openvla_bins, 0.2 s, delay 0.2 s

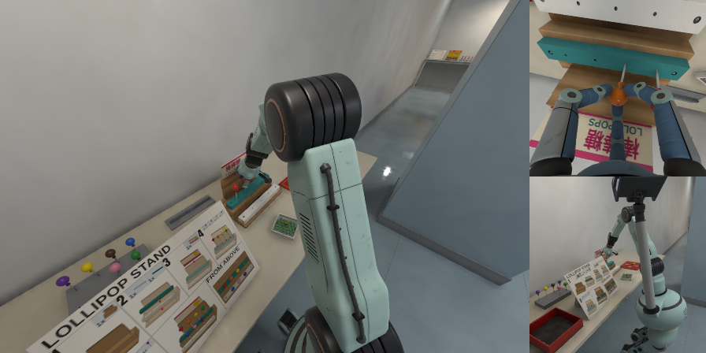R -87 14 796, -27 45 85, -87 26 -41, 20, tips 0 -18 145, 15 10 146, -17 9 146. Base. Camera 670, 0 -77 -63

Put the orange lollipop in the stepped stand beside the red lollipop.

128 128 128 128 128 128 42 128 120 131 139 135 133 115 133 133 128 128 128
